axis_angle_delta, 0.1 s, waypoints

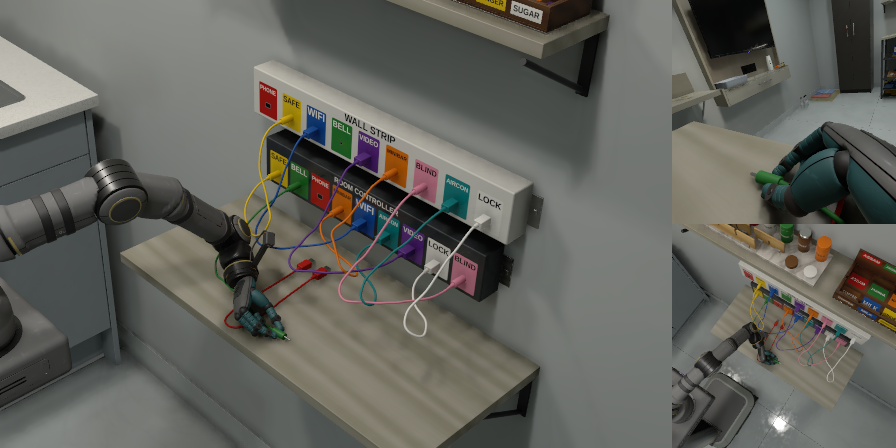R 494 -250 9, 24 -82 -52, -96 -27 0, 3, tips 14 28 104, 14 49 105, 5 37 58. Base. Camera -403 -1266 1139, 60 58 -55, 71 -70 3

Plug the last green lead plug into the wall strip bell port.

position: -0.7 0.0 1.5; rotation: -0.03 -0.02 1.00 6.2; gripper: 0.0; thumb: -0.1 0.9 -0.2; index: 0.1 -0.9 -0.3; middle: 0.0 0.0 -0.3
